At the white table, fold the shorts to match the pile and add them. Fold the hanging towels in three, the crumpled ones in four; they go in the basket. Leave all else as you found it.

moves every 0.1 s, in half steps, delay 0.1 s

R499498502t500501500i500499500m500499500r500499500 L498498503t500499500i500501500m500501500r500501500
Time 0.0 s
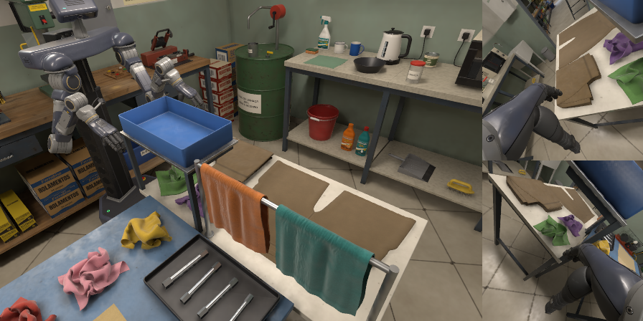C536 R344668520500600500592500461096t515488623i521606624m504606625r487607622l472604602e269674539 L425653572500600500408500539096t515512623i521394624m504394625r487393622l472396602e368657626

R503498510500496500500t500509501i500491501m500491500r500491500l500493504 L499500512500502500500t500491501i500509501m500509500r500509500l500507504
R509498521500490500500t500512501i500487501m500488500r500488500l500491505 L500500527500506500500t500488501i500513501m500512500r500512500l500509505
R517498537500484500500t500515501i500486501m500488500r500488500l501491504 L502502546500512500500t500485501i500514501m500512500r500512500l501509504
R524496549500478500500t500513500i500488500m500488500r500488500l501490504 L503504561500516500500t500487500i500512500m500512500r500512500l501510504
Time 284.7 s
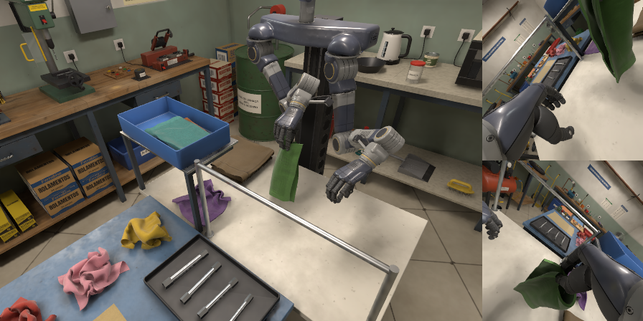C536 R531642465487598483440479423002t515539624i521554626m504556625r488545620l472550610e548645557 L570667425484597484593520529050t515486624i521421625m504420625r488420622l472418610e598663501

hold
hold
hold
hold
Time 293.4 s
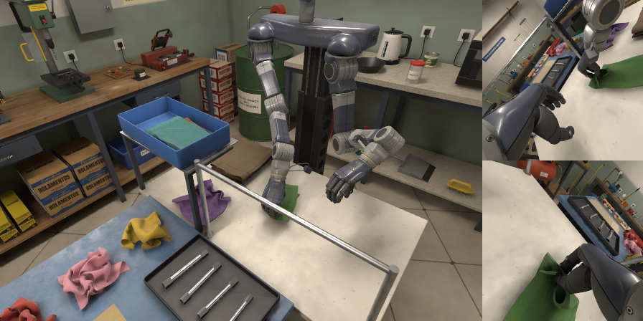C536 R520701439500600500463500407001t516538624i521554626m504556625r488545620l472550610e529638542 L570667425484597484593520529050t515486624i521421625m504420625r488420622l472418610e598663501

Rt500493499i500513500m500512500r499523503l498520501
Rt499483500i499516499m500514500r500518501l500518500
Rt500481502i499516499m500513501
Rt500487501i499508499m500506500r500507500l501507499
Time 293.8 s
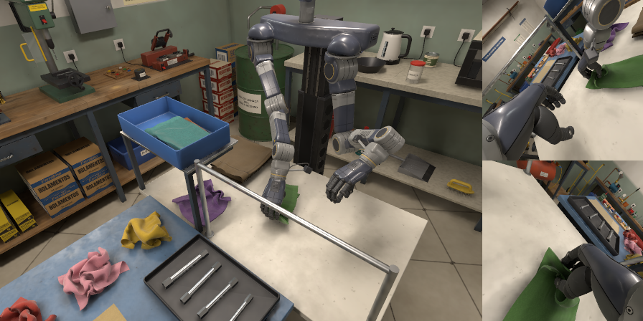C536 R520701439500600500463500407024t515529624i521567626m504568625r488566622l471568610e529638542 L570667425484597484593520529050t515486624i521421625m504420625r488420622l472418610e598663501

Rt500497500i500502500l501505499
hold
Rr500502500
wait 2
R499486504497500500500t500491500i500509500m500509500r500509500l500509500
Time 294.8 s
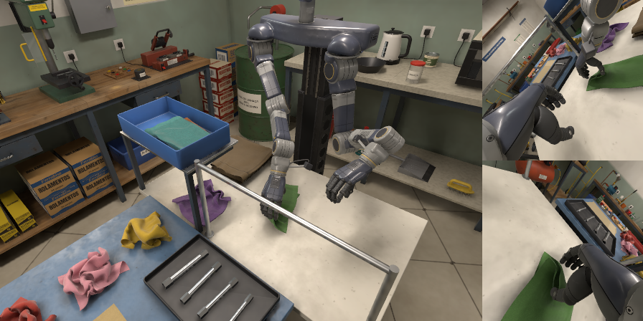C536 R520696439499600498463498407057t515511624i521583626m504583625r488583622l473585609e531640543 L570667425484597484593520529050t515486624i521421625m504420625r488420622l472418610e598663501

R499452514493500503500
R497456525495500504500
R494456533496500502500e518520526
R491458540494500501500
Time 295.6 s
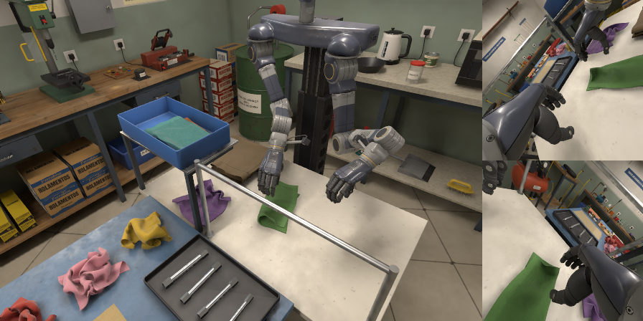C536 R518677451496599490463489408061t515509624i521584626m504584625r488585622l473587609e537650556 L570667425484597484593520529050t515486624i521421625m504420625r488420622l472418610e598664501

R483478561
R487484552497500500500
R489490539
R494496523
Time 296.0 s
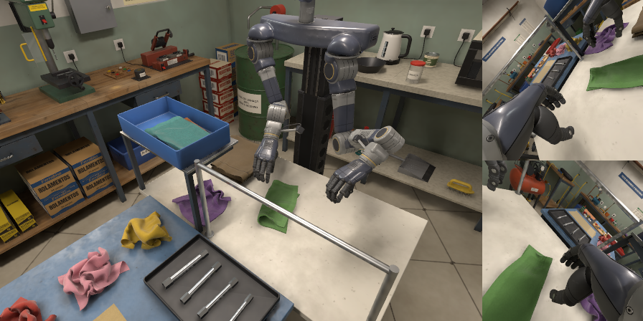C536 R514672464495599487463486408061t515509624i521584626m504584625r488585622l473587609e535657566 L570667425484597484593520529050t515486624i521421625m504420625r488420622l472418610e598664501

hold
hold
hold
R493494517 L489500502503494500500t500501500i500499500m500499500r500499500l501499500
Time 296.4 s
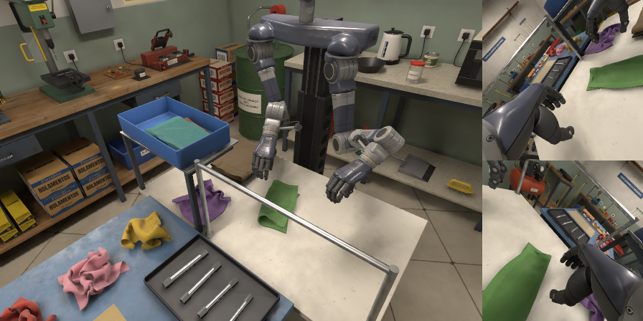C536 R513672466495599487463486408061t515509624i521584626m504584625r488585622l473587609e535658567 L570667425484597484593520529050t515486624i521421625m504420625r488420622l472418610e598664501

R484488533499502502500 L474504501504488498500
R476484547497504500500 L458508499506482499500
R469482559497504500500 L448512500508478499500
R465480566497504500500 L443516501510474497500
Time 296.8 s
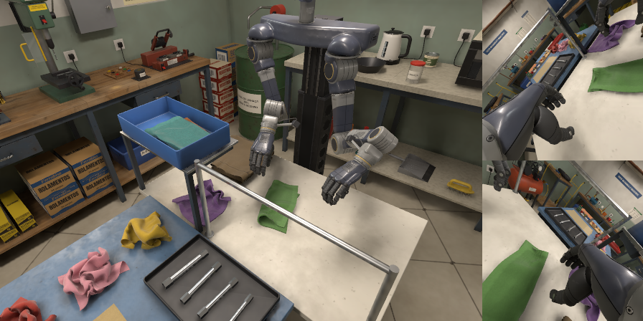C536 R510670472494599486462485409061t515509624i521584626m504584625r488585622l473587609e533660571 L565668424486598486591519538052t515486624i521420625m504420625r488420622l473417610e597664502

R462480569499506502500e487516538 L437520501508472496500
R461482568499506502500e487514538 L435524505508474496500
R461484568500504500500 L436524506508474496500
R460484569500506500500 L437526509508472496500
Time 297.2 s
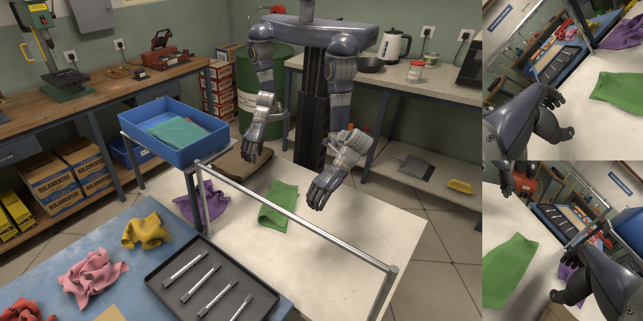C536 R502666486493599484458483411061t515509624i521584626m504584625r488585622l473587609e530664580 L552673425491599491582513556052t515486624i521420625m504420625r488420622l473417610e593665505

R457484570500506500500 L436528510508472496500
R453486572500506500500 L432532515509472494500
R448486576500508500500 L426534520510470493500
R445486579500508500500 L422536523510470493500
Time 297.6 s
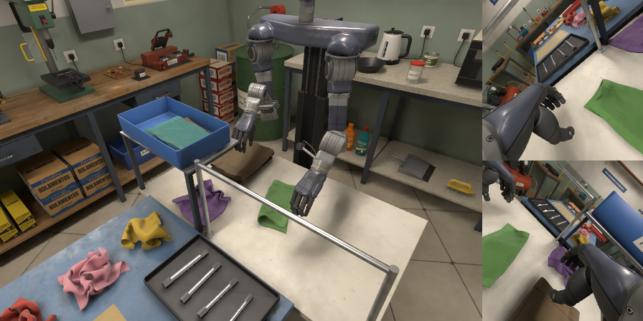C536 R493663501492598484455482413061t515509624i521584626m504584625r488585622l473587609e524667589 L538680427497600497569505573052t515486624i521420625m504420625r488420622l473417610e590666507

R445488579500508500500 L424540524509470494500
R454490568500508500500 L434546524506474495500
R462492552502506501500 L448550521506480495500
R479494529502504501500 L467554515504488498500
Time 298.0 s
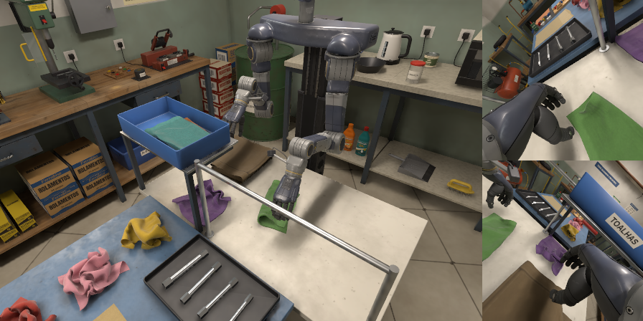C536 R481660518491598484449482416061t515509624i521584626m504584625r488585622l473587609e519668599 L522689432502600503552496586052t515486624i521420625m504420625r488420622l473417610e585665505

R495498511 L484554508
L496550505
L500538503
L500520503500500500500
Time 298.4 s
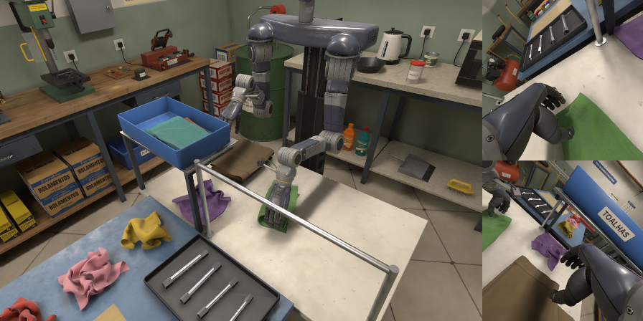C536 R478659521490598485448482416061t515509624i521584626m504584625r488585622l473587609e519668601 L517701434503600506547494588052t515486624i521420625m504420625r488420622l473417610e584666506

hold
hold
L502498501
R500498503
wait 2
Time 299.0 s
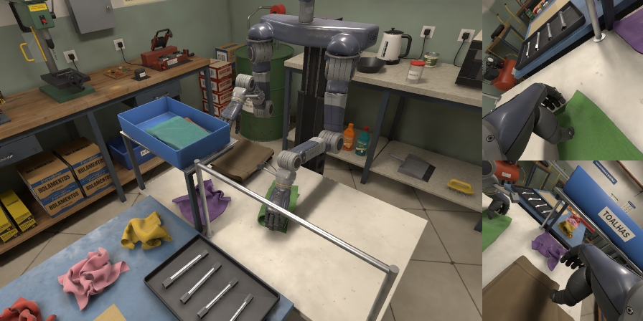C536 R478659521490598485448482416061t515509624i521584626m504584625r488585622l473587609e519668601 L517704434503600506547494588052t515486624i521420625m504420625r488420622l473417610e584666507

L502498501
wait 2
L500504497
L498508496
L500508497
L500506500
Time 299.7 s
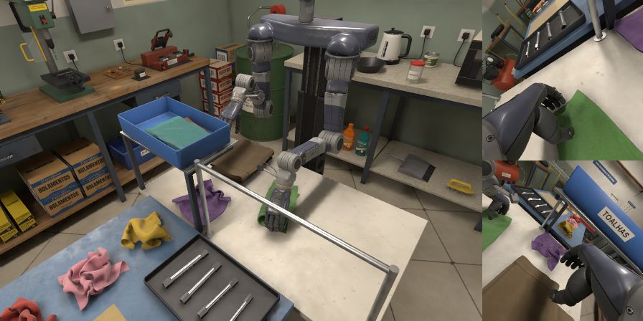C536 R478659521490598485448482416061t515509624i521584626m504584625r488585622l473587609e519668601 L517705433503600506547493588052t515487624i521420625m504420625r488420622l473417610e584666506

L500504500
hold
hold
Lt501495500i500504500m500504500r500504500l500502500
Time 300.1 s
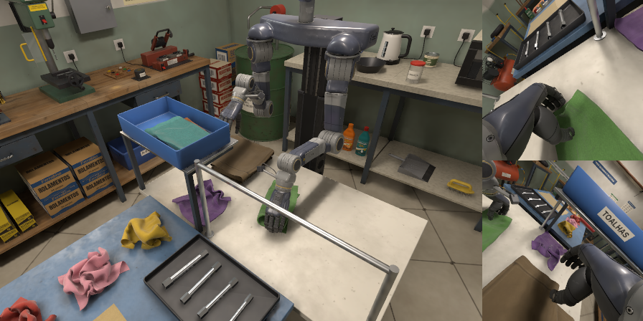C536 R478659521490598485448482416061t515509624i521584626m504584625r488585622l473587609e519668601 L517706433503600506547493588053t515488624i521420625m504420625r488420622l473417610e584666506

L502502501501500498500t500494500i500505500m500505500r500505500l500503500
L500502503503500500500i500505500m500505500r500505500l500503500
L500502503503500500500t500495500i500505500m500505500r500505500l500503500
Lt501495500i500505500m500505500r500505500l500503500
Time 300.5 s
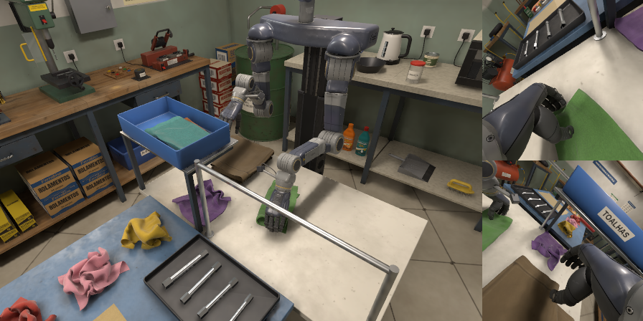C536 R478659521490598485448482416061t515509624i521584626m504584625r488585622l473587609e519668601 L517706433503600507547492588045t514484624i521425625m504425625r488425622l473420610e584665505

L502504501501500498500i500505500m500505500r500505500l500503500
L502502501504500498500t500495500i500505500m500505500r500505500l500503500
L500502503504500498500i500505500m500505500r500505500l500503500
L500504503504500498500t500495500i500505500m500505500r500505500l500503500
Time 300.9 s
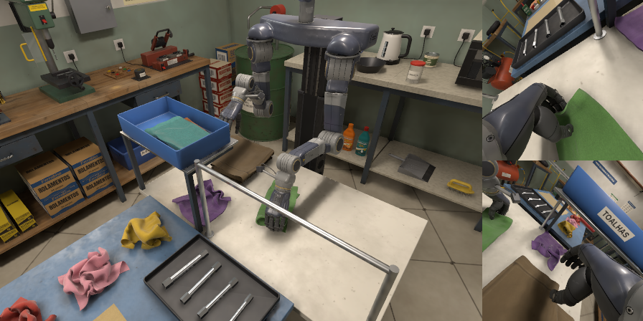C536 R478659521490598485448482416061t515509624i521584626m504584625r488585622l473587609e519668601 L517706433505599509547490588035t515481624i521431625m504431625r488431622l473424610e583665504

L502504501504500498500t500495500i500505500m500505500r500505500l500503500
L502504501505500496500t501495500i500505500m500505500r500505500l500504500
L502504501505500496500t500494500i500505500m500505500r500505500l500504500
L500504503507500497500t500494500i500505500m500505500r500505500l500504500
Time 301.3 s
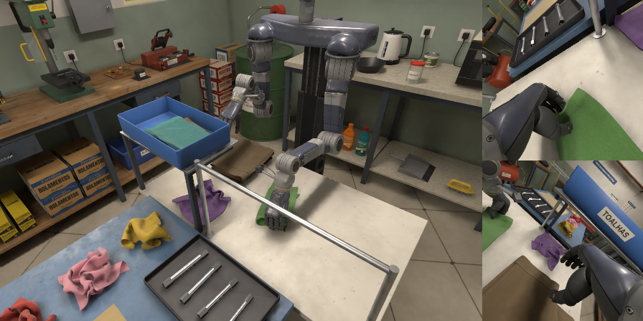C536 R478659521490598485448482416061t515509624i521584626m504584625r488585622l473587609e519668601 L517706433506599512546487588025t515477625i521437625m504438625r488438622l473428610e583664503

L502504504508500496500t500494500i500505500m500505500r500505500l500505500
L503504502509500494500t500493500i500505500m500506500r500506500l500505500
L502504501512500494500t500492500i500506500m500506500r500506500l500505500
Lt500491499i500506500m500507499r500506500l500506500
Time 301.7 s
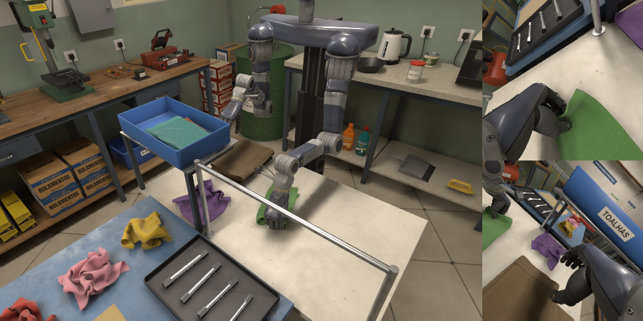C536 R478659521490598485448482416061t515509624i521584626m504584625r488585622l473587609e519668601 L517706433509598518546480587015t515473625i521443626m504443626r488444622l473434610e581663500

Lt500491499i500506500m500507499r500506500l500506500
Lt500495499i500507499m500507499r500506499l500506500
Lt500495499l500507500
Lt501479494i499511496m501506497l500510500
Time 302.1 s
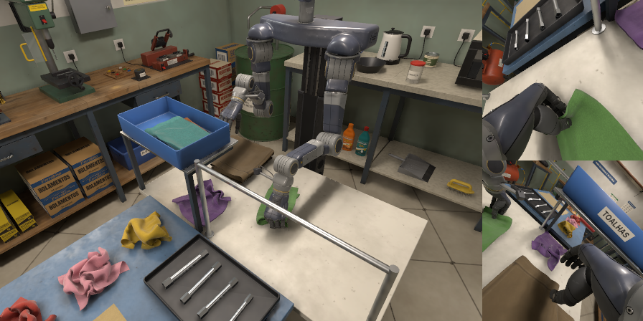C536 R478659521490598485448482416061t515509624i521584626m504584625r488585622l473587609e519668601 L517706433510597520546478586007t515470626i521448626m503448627r487451622l472442610e580663498

Lt503464485i498518492m501510494
Lt505454476i497523488m502513492r500501500
hold
Li497523488
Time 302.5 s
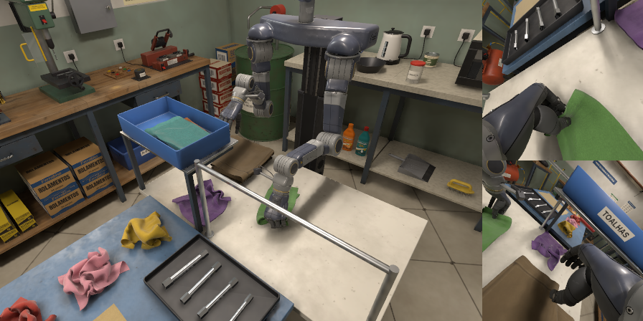C536 R478659521490598485448482416061t515509624i521584626m504584625r488585622l473587609e519668601 L517706433510597520546477586002t515467625i521449626m501450626r487453622l472451610e580663498

Lt505457477i497524488m504513493
hold
L502500501t505456477
L502492501
L500480503i497525487m504514493
L502470504
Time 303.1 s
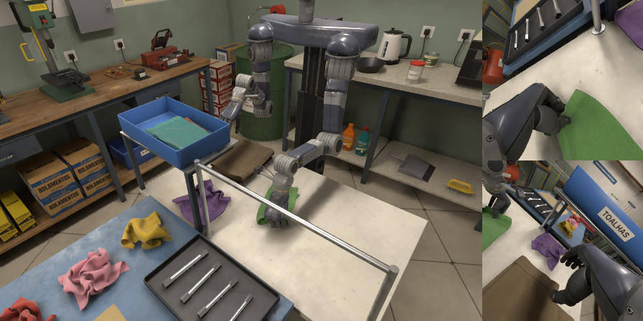C536 R478659521490598485448482416061t515509624i521584626m504584625r488585622l473587609e519668601 L517705433510597520546477586002t515466625i521449626m501449626r487453622l472451610e580663498

L504462505e503496490
L506456509e506496492
L508454513497500500500
L509456519493500503500
